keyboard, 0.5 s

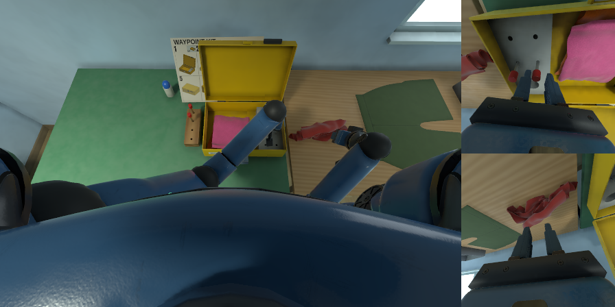R 422 635 314, 17 83 53, -95 0 30, 28. L 160 715 401, 8 96 27, -97 0 26, 30. Base. Head 0 69. Camera 834, 0 93 36, 100 0 0

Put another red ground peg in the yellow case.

L> a90 r34 w5 k4 e4 j1
